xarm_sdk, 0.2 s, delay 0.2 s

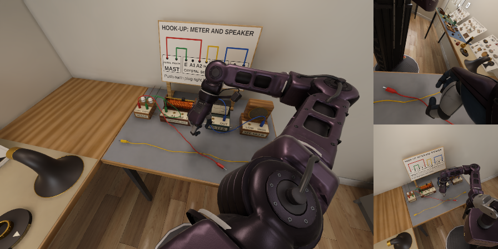R 291 -332 153, -12 -15 -98, 11 98 -17, 14, tips 14 21 91, 14 58 92, 5 37 62, -9 34 55, -18 34 49. Base. Head -46 49. Camera 104 -59 559, 46 -47 -75, -72 -70 0
arm.set_servo_cartesian([291.2, -332.2, 152.8, -170.4, -5.8, 172.3])
arm.set_gripper_position(143)
arm.move_thumb(14.1, 21.2, 90.7)
arm.move_index(14.3, 57.8, 91.8)
arm.move_middle(5.2, 36.8, 62.2)
arm.move_ring(-8.8, 33.7, 55.3)
arm.move_little(-18.4, 33.5, 49.2)
base.move(0.0, 0.0, 0.0)
head.move(-45.8, 48.7)

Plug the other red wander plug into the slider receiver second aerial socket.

arm.set_servo_cartesian([237.8, -343.9, 68.1, -176.0, -14.4, 184.1])
arm.set_gripper_position(141)
arm.move_thumb(13.3, 20.4, 90.3)
arm.move_middle(5.3, 36.7, 61.8)
arm.move_ring(-8.8, 34.2, 54.9)
arm.move_little(-18.0, 33.6, 48.5)
base.move(0.1, -0.2, 0.0)
